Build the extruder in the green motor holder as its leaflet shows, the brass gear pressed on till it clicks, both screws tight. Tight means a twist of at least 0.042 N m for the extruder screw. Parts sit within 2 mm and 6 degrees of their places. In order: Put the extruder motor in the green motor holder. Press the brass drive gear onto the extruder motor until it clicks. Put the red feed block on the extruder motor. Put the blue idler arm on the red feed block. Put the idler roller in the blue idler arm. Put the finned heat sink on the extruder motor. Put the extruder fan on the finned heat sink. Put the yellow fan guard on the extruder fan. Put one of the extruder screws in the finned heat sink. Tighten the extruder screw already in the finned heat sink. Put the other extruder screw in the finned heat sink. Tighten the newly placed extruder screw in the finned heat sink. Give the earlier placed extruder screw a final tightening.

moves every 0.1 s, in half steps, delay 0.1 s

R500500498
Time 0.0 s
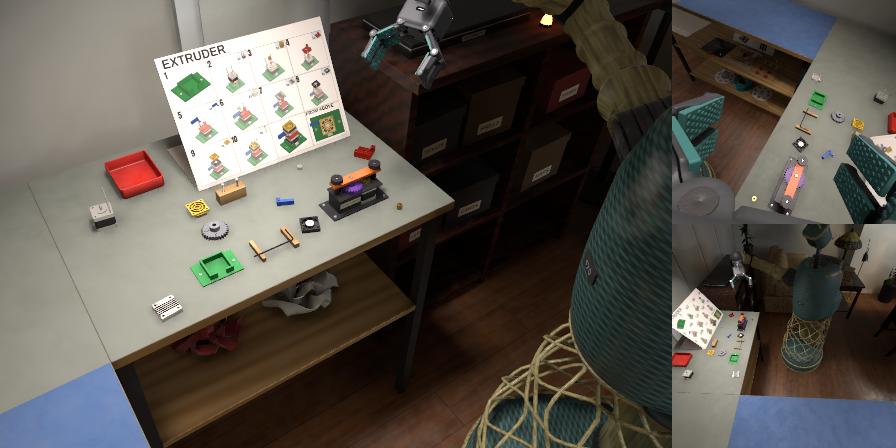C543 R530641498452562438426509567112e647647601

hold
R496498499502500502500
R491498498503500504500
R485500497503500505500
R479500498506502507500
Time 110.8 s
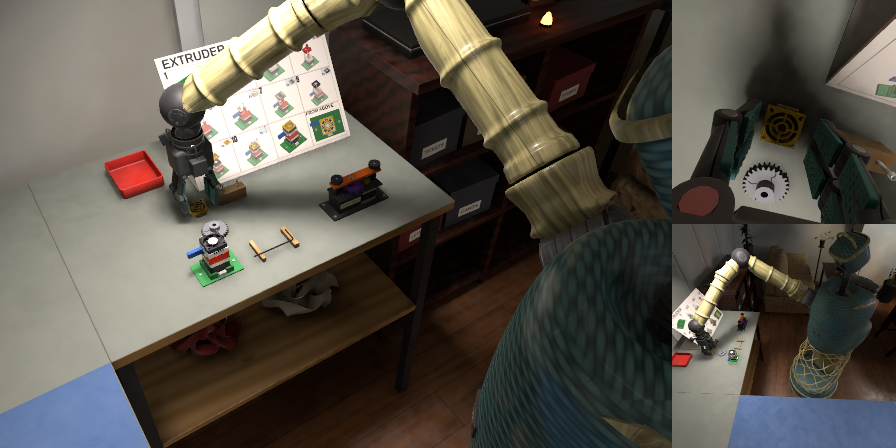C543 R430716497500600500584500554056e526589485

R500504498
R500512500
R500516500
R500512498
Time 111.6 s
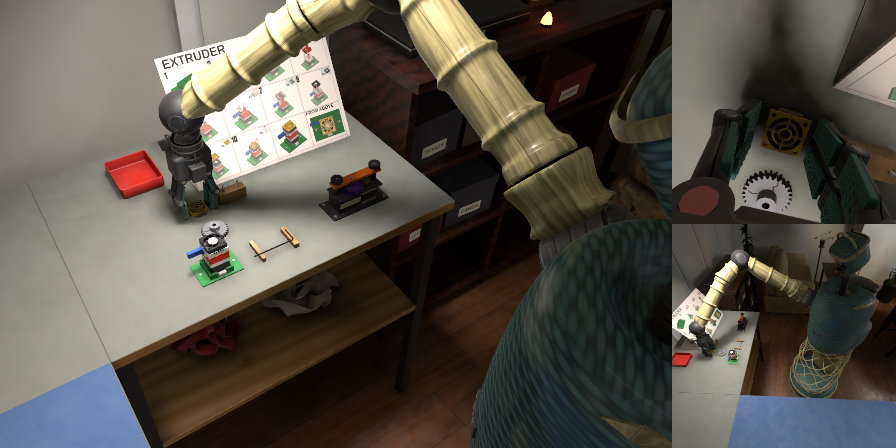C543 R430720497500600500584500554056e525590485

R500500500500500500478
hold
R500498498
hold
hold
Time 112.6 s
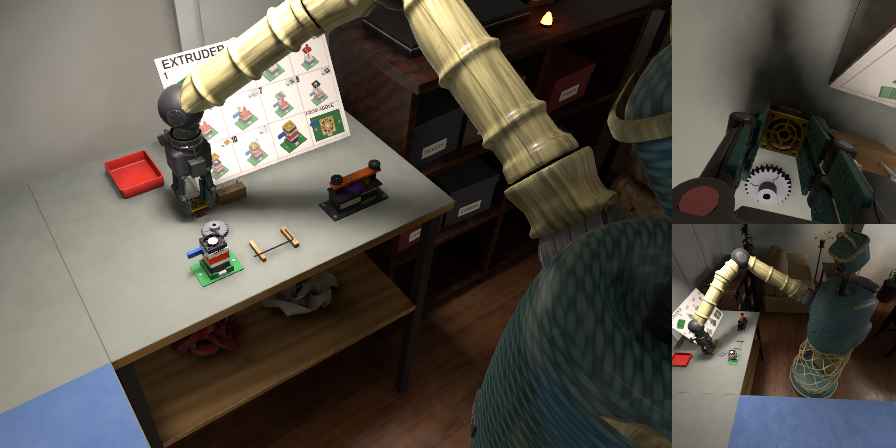C543 R430713496500600500584500554039e527586484

R493452428500500498500
R503458407
R526460399
R548458398
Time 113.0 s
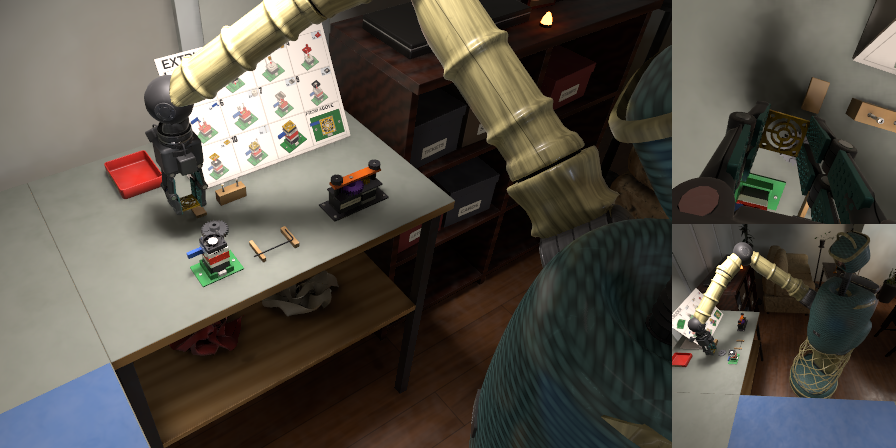C543 R429705483500600500584500554039e527579478

R562458403500500498500
R567460408
R561468420500498498500
R552478434500498498500
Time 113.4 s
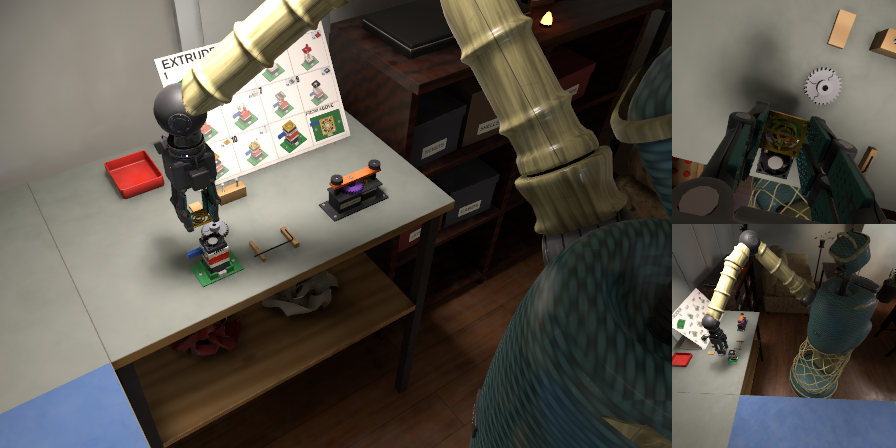C543 R443695459500600501584499554039e537562467

R534502456
R517522474
R506520491
hold
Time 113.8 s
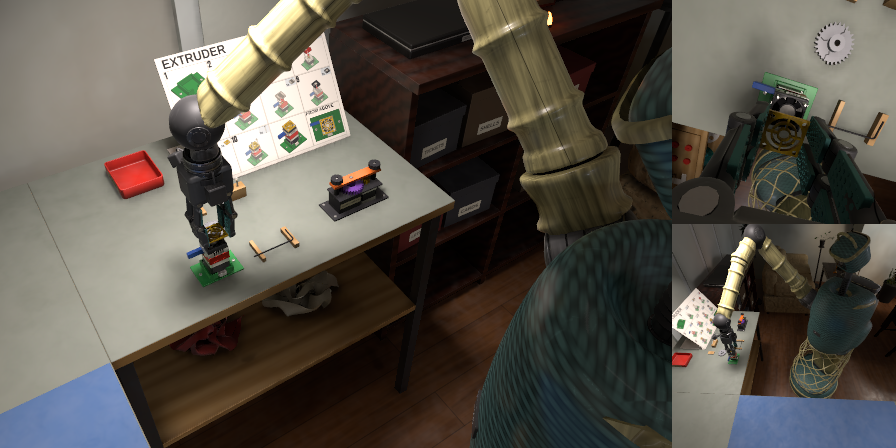C543 R449696451501600501584499555039e537560464

hold
hold
R490510510502500500500
R482516522
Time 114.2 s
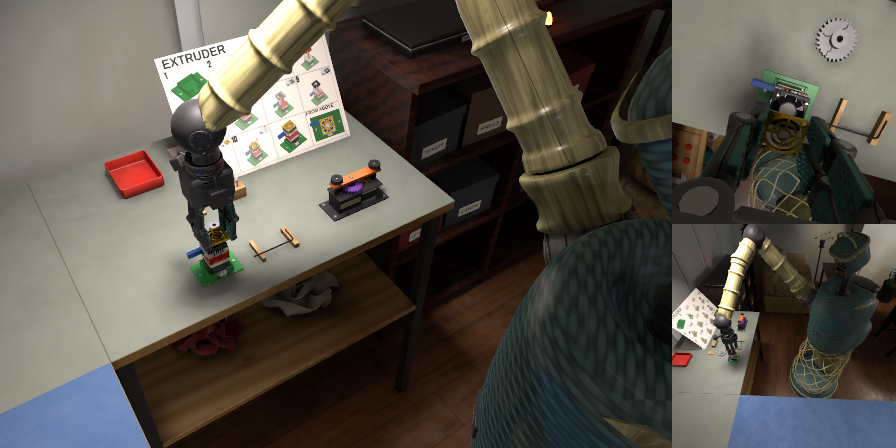C543 R449696451501600501584499555039e536560464

R487518517
R497512507500500502500
R502510500
R501510496
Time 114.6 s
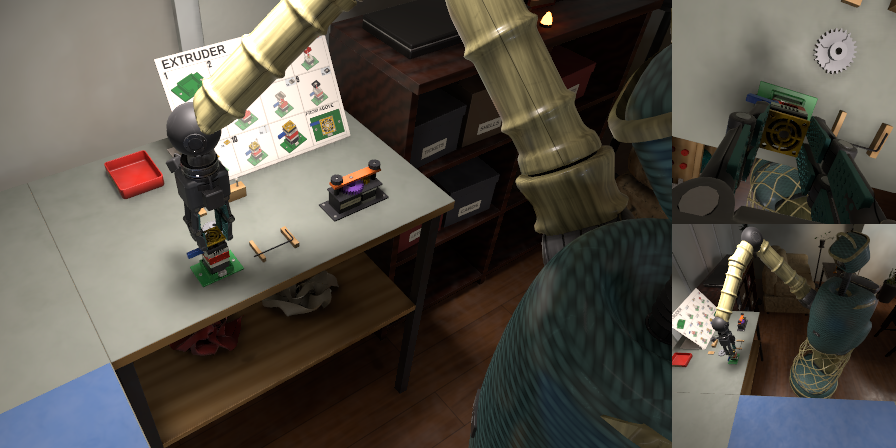C543 R447700454501600501584499555039e534562465

R502508498
R502504500
hold
hold
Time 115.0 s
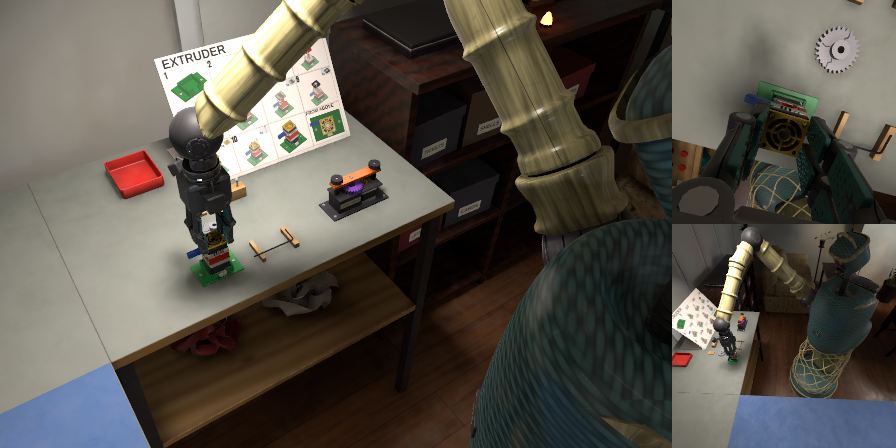C543 R447701454500600502584499555039e534563465

R500506498
R500510498
R500508500
hold
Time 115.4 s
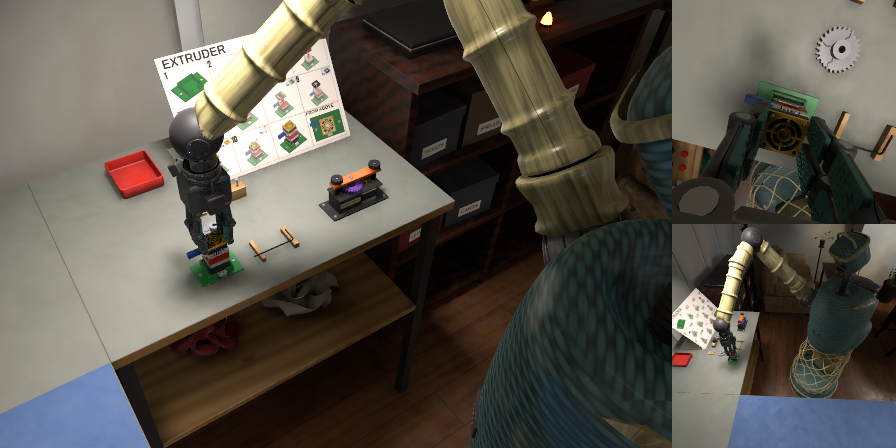C543 R447702454500600502584499555039e534563465

hold
hold
R500502498
R500500498500500500513
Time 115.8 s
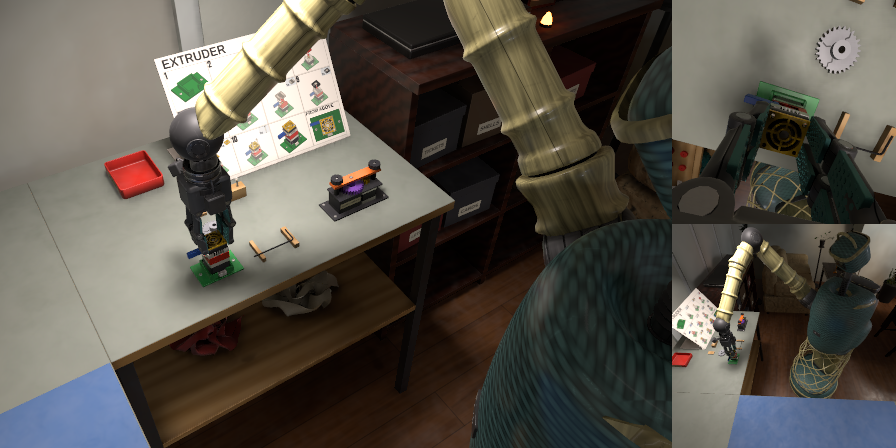C543 R447702454500600502584499555039e533563465

hold
hold
hold
hold
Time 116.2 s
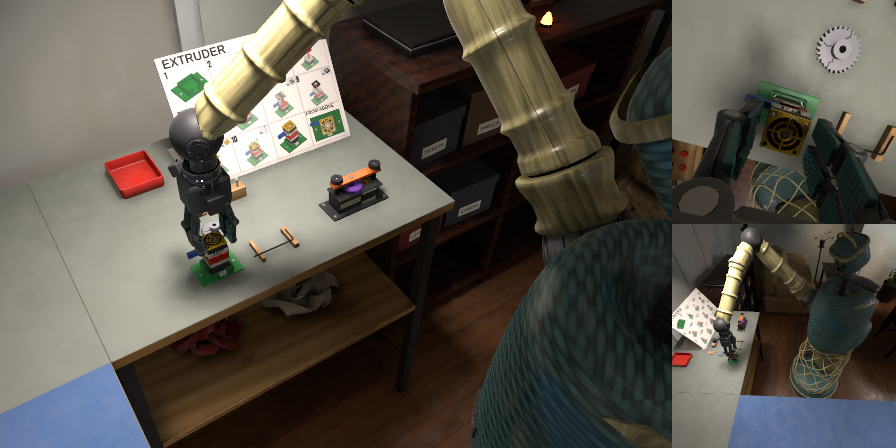C543 R447702454500600501584499555053e533563465

hold
R502478500
R502458502
R505448515503500504500
R507456533506500509500
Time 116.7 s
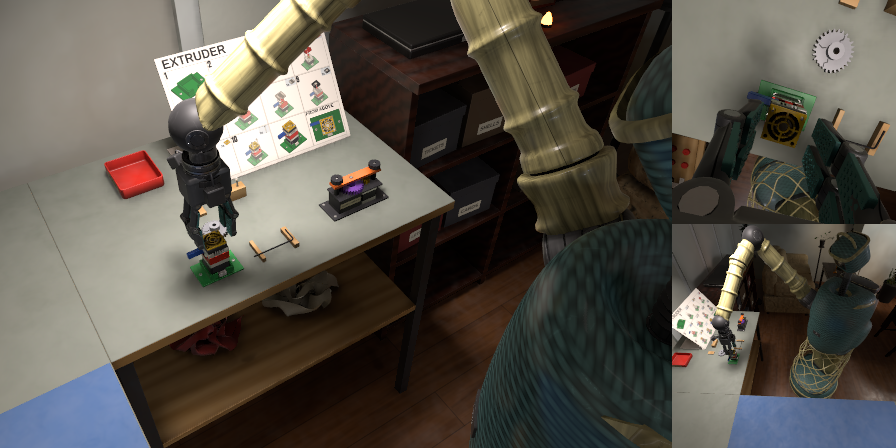C543 R447695455499600502584500555053e538560465

R513484552507500513500
R515510564508500517471
R516520568508500519500
R515520564510500518500
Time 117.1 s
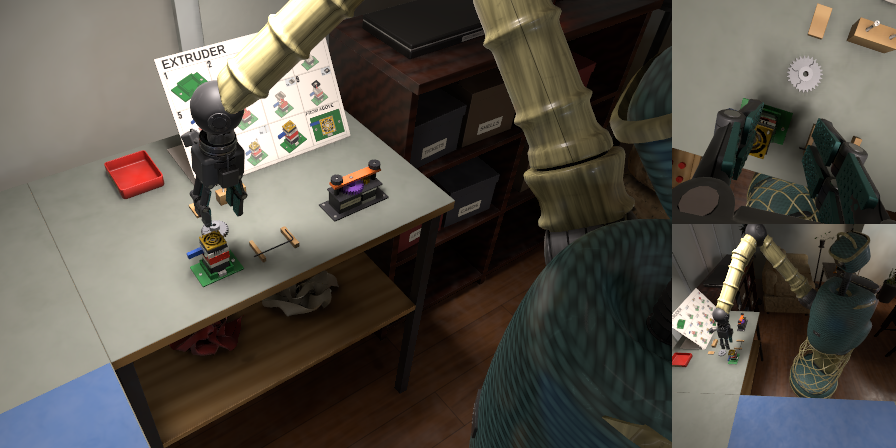C543 R450695468487599507583507555039e546558468

R515516550509500514500
R510510537
R509510531500500500500
R511512534497500495500
